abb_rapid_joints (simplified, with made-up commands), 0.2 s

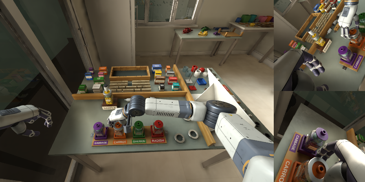R joints 60 21 -86 104 57 -53 7, 423 89 122, 0 0 -100, 24 97 0, 51, tips 14 14 124, 24 79 125, 6 80 125, -10 42 56, -22 42 51. L joints 69 115 -72 141 97 -46 -4, 331 349 303, 0 0 -100, -87 50 0, 26, tips 15 -26 124, 23 -67 125, 6 -67 125, -10 -40 66, -21 -39 60. Torso joints 866. Base. Camera 131 -4 699, 70 -3 -72, -4 -100 0
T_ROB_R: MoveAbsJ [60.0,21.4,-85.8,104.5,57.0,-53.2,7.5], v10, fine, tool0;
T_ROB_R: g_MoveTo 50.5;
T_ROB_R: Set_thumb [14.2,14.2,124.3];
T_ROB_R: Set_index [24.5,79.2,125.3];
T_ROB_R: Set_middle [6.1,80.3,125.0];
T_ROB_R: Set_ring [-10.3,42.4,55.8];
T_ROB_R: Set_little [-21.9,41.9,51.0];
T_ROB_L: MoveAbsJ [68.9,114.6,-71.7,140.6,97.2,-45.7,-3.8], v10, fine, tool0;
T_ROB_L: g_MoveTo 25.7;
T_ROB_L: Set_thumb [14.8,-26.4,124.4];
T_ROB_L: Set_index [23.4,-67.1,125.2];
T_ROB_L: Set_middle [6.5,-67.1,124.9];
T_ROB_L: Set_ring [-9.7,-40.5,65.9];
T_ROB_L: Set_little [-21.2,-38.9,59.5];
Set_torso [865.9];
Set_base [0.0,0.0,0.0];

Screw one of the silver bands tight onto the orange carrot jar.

T_ROB_R: MoveAbsJ [53.0,18.8,-82.2,110.1,32.5,-67.7,40.4], v150, fine, tool0;
T_ROB_R: g_MoveTo 35.6;
T_ROB_R: Set_thumb [19.2,53.2,113.3];
T_ROB_R: Set_index [21.5,60.2,122.3];
T_ROB_R: Set_middle [6.1,60.3,119.9];
T_ROB_R: Set_ring [-10.3,43.4,55.8];
T_ROB_R: Set_little [-21.5,41.7,51.3];
T_ROB_L: MoveAbsJ [68.8,114.6,-71.8,140.6,97.1,-45.6,-3.9], v10, fine, tool0;
T_ROB_L: g_MoveTo 25.9;
T_ROB_L: Set_thumb [15.4,-26.3,123.9];
T_ROB_L: Set_index [23.5,-67.3,125.2];
T_ROB_L: Set_middle [6.4,-67.3,124.9];
T_ROB_L: Set_ring [-9.7,-40.6,65.9];
T_ROB_L: Set_little [-21.4,-39.3,59.2];
Set_base [0.0,0.1,0.0];
